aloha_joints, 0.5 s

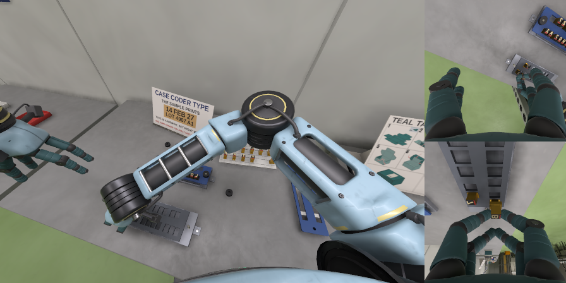R joints 97 -11 -104 101 -111 55 146, 303 228 79, 20 44 -87, -91 41 0, 10, tips 19 -12 130, 19 14 130, -19 5 130, -19 -5 130. L joints 123 80 -101 117 -75 106 -51, 382 341 235, 0 0 -100, 0 -100 0, 112, tips 19 66 131, 19 -66 131, -19 -66 131, -19 66 131. Torso joints 701. Base. Camera 131 -10 540, 66 -11 -74, -17 -99 0
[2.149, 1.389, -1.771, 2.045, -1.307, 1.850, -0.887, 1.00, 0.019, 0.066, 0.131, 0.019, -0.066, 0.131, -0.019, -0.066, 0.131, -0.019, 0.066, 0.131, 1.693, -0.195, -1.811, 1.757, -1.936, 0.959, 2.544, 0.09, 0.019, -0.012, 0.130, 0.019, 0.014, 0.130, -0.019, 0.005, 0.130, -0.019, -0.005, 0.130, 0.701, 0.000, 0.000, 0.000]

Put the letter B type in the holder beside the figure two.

[2.149, 1.389, -1.771, 2.046, -1.307, 1.850, -0.888, 1.00, 0.019, 0.066, 0.131, 0.019, -0.066, 0.131, -0.019, -0.066, 0.131, -0.019, 0.066, 0.131, 1.653, -0.197, -1.846, 1.735, -1.960, 0.926, 2.540, 0.00, 0.019, 0.002, 0.124, 0.019, -0.007, 0.120, -0.019, -0.014, 0.118, -0.019, 0.014, 0.119, 0.701, 0.000, 0.000, 0.000]
